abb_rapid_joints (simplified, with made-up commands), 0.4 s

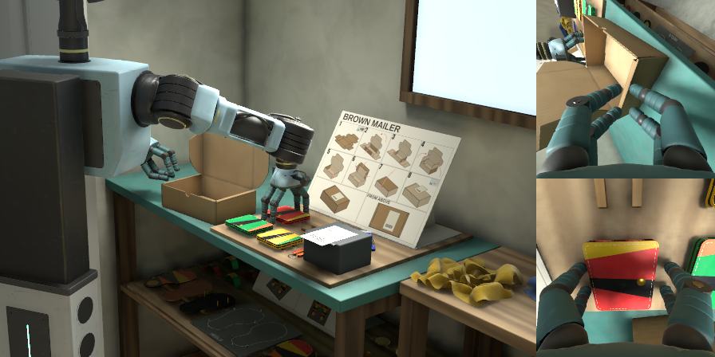R joints 56 50 -67 78 70 -81 -124, 524 -325 881, 0 0 -100, -86 51 0, 101, tips 19 -59 131, 19 59 131, -19 58 131, -19 -59 131. L joints 54 24 -55 54 107 -69 -82, 579 54 939, -1 -81 -58, 1 58 -81, 9, tips 19 13 131, 19 -13 131, -19 -13 131, -19 13 131. Torso joints 772. Base. Camera -1336 -968 1561, 90 34 -28, 35 -93 2
T_ROB_R: MoveAbsJ [55.7,49.9,-67.1,77.9,70.1,-81.2,-124.0], v10, fine, tool0;
T_ROB_R: g_MoveTo 101.4;
T_ROB_R: Set_thumb [18.8,-58.7,130.9];
T_ROB_R: Set_index [18.6,58.9,131.3];
T_ROB_R: Set_middle [-18.6,58.2,131.2];
T_ROB_R: Set_ring [-18.6,-58.9,131.0];
T_ROB_L: MoveAbsJ [53.8,23.7,-55.3,53.8,107.4,-68.9,-82.4], v10, fine, tool0;
T_ROB_L: g_MoveTo 9.1;
T_ROB_L: Set_thumb [18.7,12.7,130.8];
T_ROB_L: Set_index [18.6,-12.6,130.8];
T_ROB_L: Set_middle [-18.6,-12.9,131.0];
T_ROB_L: Set_ring [-18.6,12.9,130.9];
Set_torso [771.6];
Set_base [0.0,0.0,0.0];

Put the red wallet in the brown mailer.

T_ROB_R: MoveAbsJ [55.7,50.0,-67.0,78.0,70.1,-81.2,-124.0], v10, fine, tool0;
T_ROB_R: g_MoveTo 77.1;
T_ROB_R: Set_thumb [18.8,-44.8,132.0];
T_ROB_R: Set_index [18.6,44.7,132.4];
T_ROB_R: Set_middle [-18.6,43.5,132.3];
T_ROB_R: Set_ring [-18.6,-42.9,132.1];
T_ROB_L: g_MoveTo 9.9;
T_ROB_L: Set_thumb [18.7,12.9,130.9];
T_ROB_L: Set_index [18.6,-13.4,130.9];
T_ROB_L: Set_middle [-18.6,-12.7,131.1];
T_ROB_L: Set_ring [-18.6,13.2,131.0];
